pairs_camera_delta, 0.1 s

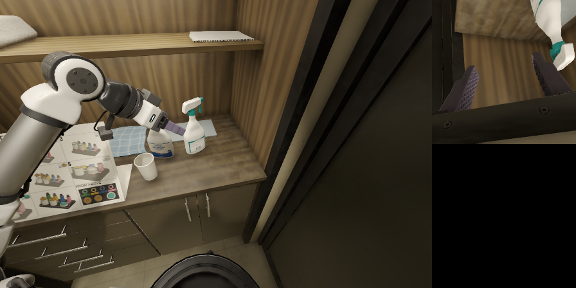R -124 -53 444, 44 24 87, -74 -46 50, 70. Base. Camera 647, 0 -74 -67

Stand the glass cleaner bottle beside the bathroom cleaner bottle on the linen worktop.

position x=+4 y=+15 z=-23 rotation rx=-0.4 ry=-0.1 rz=-0.2 | base forward=+0 left=+0 turn_left=+0.0
